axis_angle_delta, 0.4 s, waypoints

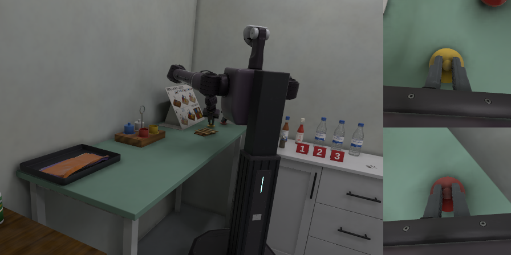R 663 -129 32, 53 14 -84, 26 -97 0, 14. L 579 2 33, 47 -27 -84, -49 -87 0, 14. Base. Camera -1250 702 489, 93 -28 -25, -27 -96 8

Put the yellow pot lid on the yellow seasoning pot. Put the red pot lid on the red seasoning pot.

right position: -2.0 0.1 6.5; rotation: -0.68 0.01 -0.73 0.7; gripper: 0.0
left position: -1.1 1.0 6.4; rotation: 0.03 -0.10 0.99 2.2; gripper: 0.0
base: 0.0 0.0 0.0
